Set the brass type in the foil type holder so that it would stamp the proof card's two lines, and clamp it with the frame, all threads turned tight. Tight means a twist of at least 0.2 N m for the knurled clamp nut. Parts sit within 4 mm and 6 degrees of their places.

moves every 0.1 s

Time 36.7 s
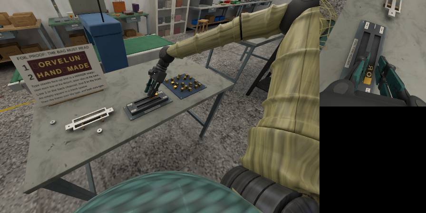C546 R487616395458587474447500585025e606515356

R534490519500502500500
R545493525500502500500
R552497530500503500500
R558500533500503499500
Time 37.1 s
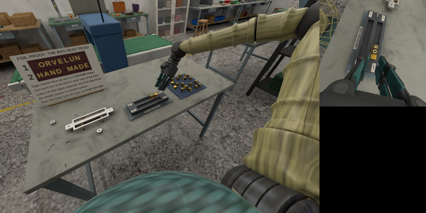C546 R505613405456587475451500587025e618519350

R561500534500503499500e531518487
R562500535500503499500e529520488
R562501535500503500500
R558503533500503500500
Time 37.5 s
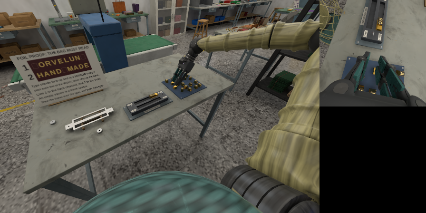C546 R531613421455586477455500589025e631527345

R554505530500503499500
R546507526
R537509521500502499500
R523510513
